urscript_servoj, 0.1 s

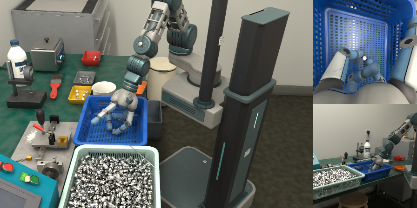R joints 5 -109 33 113 4 2 97, 131 473 784, -5 52 -85, 100 9 0, 20, tips 0 -20 158, 126 0 136, 0 19 158, 23 0 98. Torso joints 515. Camera -661 1126 1546, 56 -63 -53, -72 -69 6
servoj([0.0955, -1.9055, 0.5815, 1.9782, 0.0733, 0.0336, 1.6953])
rq_move(224)
set_thumb([0.000, -0.020, 0.158])
set_index([0.126, 0.000, 0.136])
set_middle([0.000, 0.019, 0.158])
set_ring([0.023, 0.000, 0.098])
set_torso([0.515])

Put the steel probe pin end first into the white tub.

rq_move(228)
set_thumb([0.000, -0.018, 0.158])
set_index([0.126, 0.000, 0.135])
set_middle([0.000, 0.018, 0.158])
